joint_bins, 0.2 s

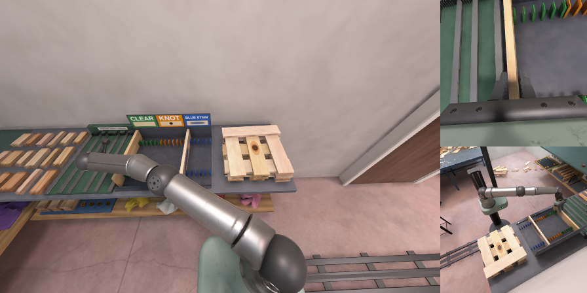R joints -52 81 48 31 93 -69 -93, 510 663 90, 61 5 -79, 0 -100 -5, 21. Torso joints 579. Base. Camera 11 148 738, 67 -2 -74, -3 -100 0

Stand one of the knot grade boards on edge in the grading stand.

133 119 129 137 130 123 133 142 128 128 128 128
